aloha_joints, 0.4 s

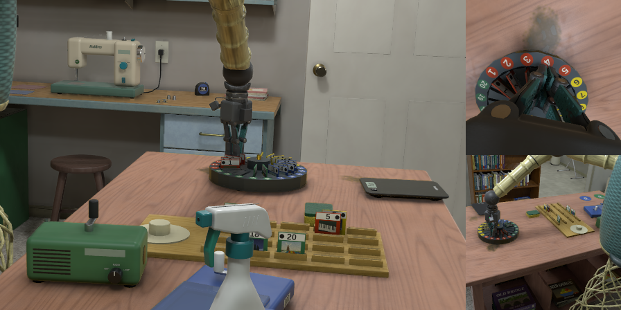R joints 98 -1 43 71 -61 -51 -54, 817 125 831, 0 0 -100, 93 38 0, 2. Torso joints 759. Base. Camera -16 -1784 1271, 39 90 -21, 92 -39 4
[1.711, -0.026, 0.759, 1.231, -1.069, -0.883, -0.944, 0.02, 0.759, 0.000, 0.000, 0.000]

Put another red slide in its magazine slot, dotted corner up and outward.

[1.703, -0.031, 0.752, 1.224, -1.072, -0.877, -0.943, 0.00, 0.759, 0.000, 0.000, 0.000]
